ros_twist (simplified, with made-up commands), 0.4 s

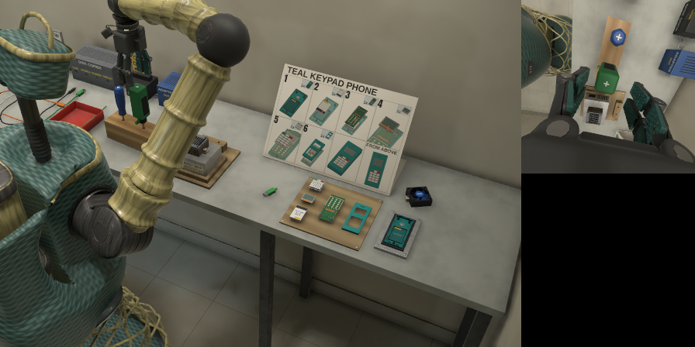R 473 124 269, 0 0 -100, 100 7 0, 67. Base. Camera -521 -1081 1192, 61 45 -65, 60 -80 1

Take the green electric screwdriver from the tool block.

twist: {linear: {x: 0.000, y: 0.000, z: -0.077}, angular: {x: 0.00, y: 0.00, z: 0.06}}
gripper: {position: 0.067}
cmd_vel: {linear: {x: 0.000, y: 0.000}, angular: {z: 0.000}}
